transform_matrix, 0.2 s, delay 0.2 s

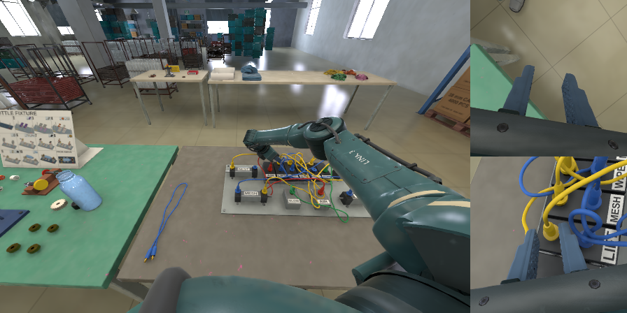R 597 -422 95, 2 -71 -70, -100 -3 0, 24. L 324 469 198, -34 -10 -94, -29 96 0, 34. Base. Head -20 39. Camera 110 -29 585, 73 -26 -63, -34 -94 0
right matrix: 0.023 -1.000 0.016 0.597 -0.702 -0.027 -0.711 -0.422 0.712 0.005 -0.703 0.095; gripper: 0.024
left matrix: -0.897 -0.285 -0.338 0.324 -0.268 0.958 -0.096 0.469 0.352 0.004 -0.936 0.198; gripper: 0.034
base: 0.000 0.000 0.000
head: -0.344 0.682

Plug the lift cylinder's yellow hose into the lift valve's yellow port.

right matrix: 0.024 -1.000 0.014 0.596 -0.701 -0.027 -0.713 -0.415 0.713 0.007 -0.701 0.162
left matrix: -0.897 -0.285 -0.338 0.324 -0.268 0.959 -0.096 0.469 0.351 0.004 -0.936 0.198
